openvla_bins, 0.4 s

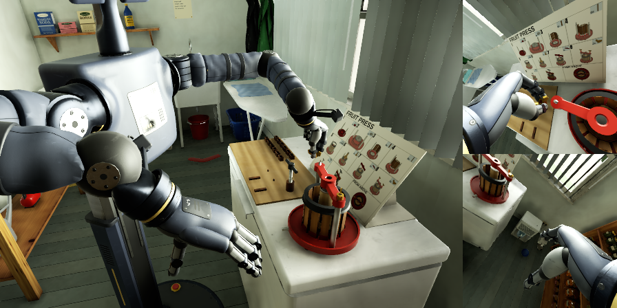R -28 165 425, 4 89 46, 99 -11 12, 96, tips 15 -12 123, 21 106 124, 4 106 125, -13 107 122, -28 104 102. L 272 -4 905, 4 89 46, -66 37 -65, 8, tips 15 -34 124, 23 -55 125, 6 -59 126, -10 -43 56, -22 -42 51. Base. Camera 667, -5 -89 -46

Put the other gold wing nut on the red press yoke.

128 128 128 128 128 128 255 128 128 128 128 128 128 128 128 128 128 128 128 128 128 128 136 135 116 127 122 124 0 127 132 130 129 126 129 127 127 128 128 128 128 128 128 128 128 128 128
